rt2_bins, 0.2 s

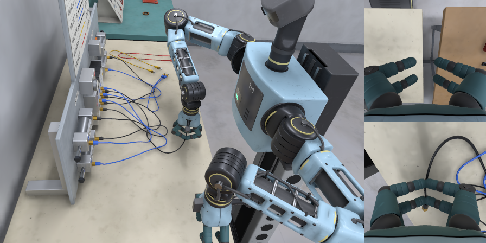R 263 -108 33, 1 0 -100, 97 -23 1, 0, tips 19 -5 109, 19 6 109, -19 5 109, -19 -5 109. L 295 373 191, 0 0 -100, 1 100 0, 28, tips 19 22 109, 19 -22 109, -19 -22 109, -19 22 109. Base. Camera 472 724 842, -17 -74 -65, -99 13 11

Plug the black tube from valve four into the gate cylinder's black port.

0 128 128 128 128 128 128 255 128 128 128 128 128 128 128 128 128 128 128 128 128 128 128 128 128 128 191 128 128 128 128 128 128 128 128 128 128 128 128 128 125 128
